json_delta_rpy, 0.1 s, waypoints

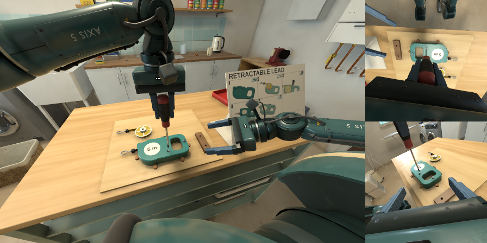R 337 -227 109, 51 77 -38, 83 -56 -1, 110. L 390 -93 205, 0 -1 -100, 28 96 -1, 29. Base. Camera 109 -33 400, 73 -30 -62, -38 -93 0

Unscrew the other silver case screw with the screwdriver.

{"right": {"position": {"x": 0.0, "y": 0.1, "z": -0.9}, "rotation": {"roll": -0.1, "pitch": 0.1, "yaw": 0.2}}, "left": {"position": {"x": -0.7, "y": 1.4, "z": 0.0}, "rotation": {"roll": 0.0, "pitch": 0.0, "yaw": -15.2}, "grip": 0.00}, "base": {"forward": -0.4, "left": 0.1, "turn_left": 0.0}}
